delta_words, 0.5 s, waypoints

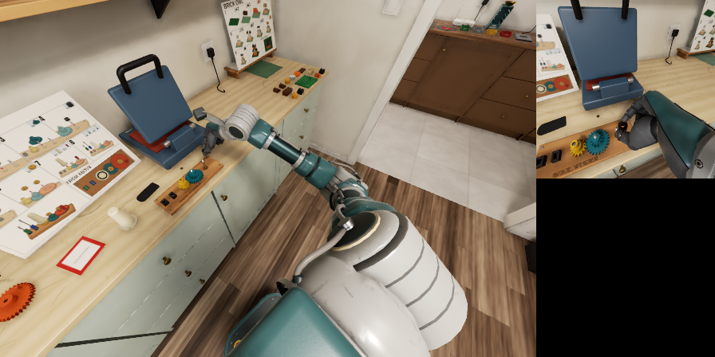R -216 454 467, -54 83 -18, -33 -1 94, 7, tips 16 31 124, 15 61 125, 7 45 65, -10 42 58, -21 41 53. Base. Camera 574, 0 80 60, 100 0 0

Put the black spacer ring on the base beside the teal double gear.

R down 1 near 1 close 7t500505499i500495499m500500500r500500500l500500500 B508472499
